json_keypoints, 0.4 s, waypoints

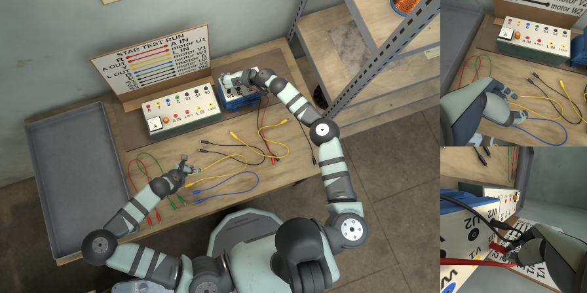R 733 -72 1013, 73 13 -67, -16 99 2, 0, tips 10 30 105, 14 43 106, 6 38 53, -8 36 47. L 423 151 1012, -7 -76 -65, -57 -51 65, 17, tips 12 -19 105, 13 -60 105, 6 -37 63, -9 -34 56. Base. Camera 180 129 2268, 23 -7 -97, -32 -95 0
{"right": {"points": [645.8, -87.2, 1093.2, 735.0, -81.6, 1012.5, 731.8, -61.9, 1012.8], "thumb": [9.7, 30.3, 104.9], "index": [14.2, 43.4, 105.6], "middle": [5.6, 37.7, 52.6], "ring": [-8.3, 36.4, 46.7]}, "left": {"points": [431.2, 242.1, 1090.1, 412.7, 141.9, 1024.1, 433.9, 160.7, 1000.1], "thumb": [12.3, -18.6, 104.6], "index": [12.6, -60.1, 105.2], "middle": [5.5, -36.6, 62.5], "ring": [-8.7, -33.8, 55.7]}, "base": [0.0, 0.0, 0.000]}

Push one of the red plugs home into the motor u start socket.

{"right": {"points": [646.9, -88.3, 1085.4, 734.9, -83.7, 1003.3, 731.8, -63.9, 1003.5], "thumb": [13.5, 47.6, 99.1], "index": [16.8, 26.1, 98.5], "middle": [5.6, 37.5, 53.0], "ring": [-8.3, 35.8, 47.2]}, "left": {"points": [432.9, 241.6, 1090.0, 414.3, 141.5, 1023.8, 435.6, 160.4, 999.7], "thumb": [12.1, -18.8, 104.9], "index": [12.9, -60.7, 104.9], "middle": [5.5, -37.2, 62.7], "ring": [-8.8, -33.8, 55.4]}, "base": [-0.1, -0.2, 0.000]}
